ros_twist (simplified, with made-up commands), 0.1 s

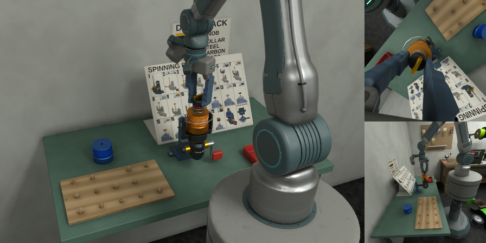R 432 182 271, 1 0 -100, 62 78 1, 36. Base. Camera -631 266 836, 85 -4 -52, -3 -100 2

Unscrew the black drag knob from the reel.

twist: {linear: {x: -0.035, y: 0.010, z: 0.000}, angular: {x: 0.00, y: -0.01, z: 2.10}}
gripper: {position: 0.027}
cmd_vel: {linear: {x: 0.000, y: 0.000}, angular: {z: 0.00}}
